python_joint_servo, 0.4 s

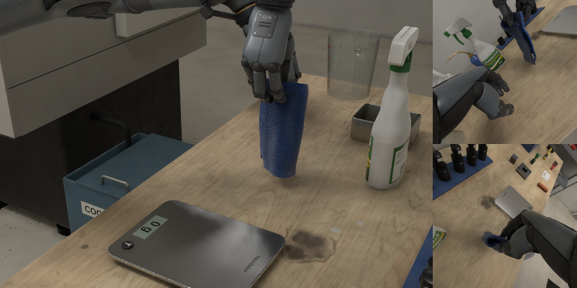R joints 105 54 -102 60 -69 100 -26, 631 -212 179, 26 28 -93, -62 -69 -38, 2, tips 17 39 122, 24 58 124, 6 57 123, -14 43 57. L joints 71 31 -53 79 74 -67 1, 669 -34 106, -3 2 -100, -57 82 3, 30, tips 17 -23 124, 26 -70 125, 6 -70 125, -15 -70 121. Torso joints 621. Camera 323 -1056 536, 21 87 -45, 97 -24 -1
right.servo_j([1.837, 0.949, -1.787, 1.049, -1.200, 1.747, -0.456])
right.gripper.move(0.002)
right.move_thumb(0.017, 0.039, 0.122)
right.move_index(0.024, 0.058, 0.124)
right.move_middle(0.006, 0.057, 0.123)
right.move_ring(-0.014, 0.043, 0.057)
left.servo_j([1.246, 0.544, -0.923, 1.373, 1.296, -1.166, 0.016])
left.gripper.move(0.030)
left.move_thumb(0.017, -0.023, 0.124)
left.move_index(0.026, -0.070, 0.125)
left.move_middle(0.006, -0.070, 0.125)
left.move_ring(-0.015, -0.070, 0.121)
torso.move(0.621)

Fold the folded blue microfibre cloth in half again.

right.gripper.move(0.000)
right.move_thumb(0.018, 0.050, 0.118)
right.move_index(0.024, 0.052, 0.122)
right.move_middle(0.006, 0.053, 0.121)
right.move_ring(-0.013, 0.043, 0.057)
left.move_thumb(0.017, -0.024, 0.123)
left.move_ring(-0.014, -0.070, 0.121)
